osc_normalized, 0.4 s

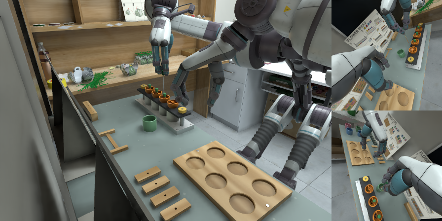R 591 -229 214, -1 -2 -100, 79 61 -2, 0, tips 21 47 153, 35 68 155, 9 62 154. L 625 -27 177, 1 -1 -100, -64 77 -1, 49, tips 21 -23 153, 34 -93 154, 9 -93 154. Camera 1020 336 408, -55 -71 -45, -79 62 -2

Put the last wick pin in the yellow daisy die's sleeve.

[-0.125, 0.124, -0.071, -0.009, 0.002, -0.069, 1.00, 0.000, 0.000, 0.000, 0.000, 0.000, 0.000, 0.000, 0.000, 0.000, 0.000, 0.000, 0.000, 0.000, 0.000, 0.000, 0.18, 0.000, 0.000, 0.000, 0.000, 0.000, 0.000, 0.000, 0.000, 0.000]
